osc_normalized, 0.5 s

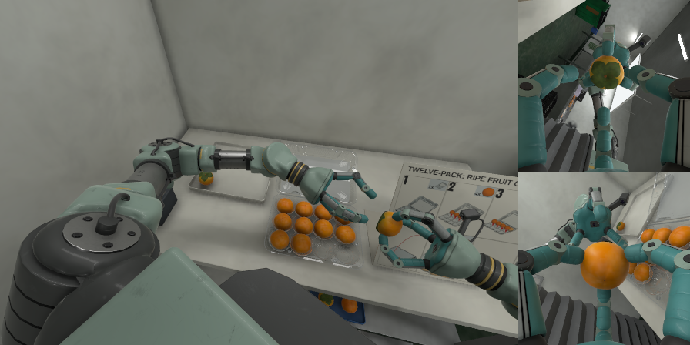R 459 -15 207, 0 100 -3, 4 -3 -100, 49, tips 0 -31 134, 29 17 136, -28 17 135. L 458 44 208, 10 -98 -15, 84 0 54, 65, tips 0 40 146, 35 -21 147, -35 -20 147. Base. Head 39 46. Camera 90 50 625, 54 44 -72, 62 -78 0

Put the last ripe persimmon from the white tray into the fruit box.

[-0.054, 0.091, -0.133, -0.494, 0.130, -0.120, 0.53, 0.000, 0.000, 0.000, 0.000, 0.000, 0.000, 0.000, 0.000, 0.000, -0.089, 0.706, -0.141, 0.496, -0.095, -0.162, 0.07, 0.000, 0.000, 0.000, 0.000, 0.000, 0.000, 0.000, 0.000, 0.000, 0.000, 0.000, 0.000, 0.000, 0.000]
